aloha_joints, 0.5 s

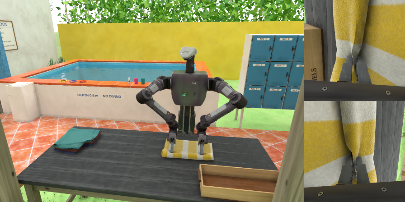R joints 85 23 -139 117 -30 -73 74, 426 -108 27, 75 1 -66, 66 0 75, 7. L joints 85 24 -139 118 -31 -73 74, 424 111 28, 75 0 -67, -67 -1 -75, 8. Torso joints 765. Base. Camera 1750 -44 898, -93 -15 -34, -16 99 -1
[1.489, 0.416, -2.427, 2.058, -0.537, -1.279, 1.298, 0.07, 1.490, 0.409, -2.429, 2.048, -0.526, -1.272, 1.286, 0.06, 0.765, 0.000, 0.000, 0.000]

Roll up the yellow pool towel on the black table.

[1.489, 0.421, -2.421, 2.057, -0.543, -1.275, 1.295, 0.22, 1.494, 0.414, -2.428, 2.051, -0.529, -1.264, 1.283, 0.21, 0.765, 0.000, 0.000, 0.000]
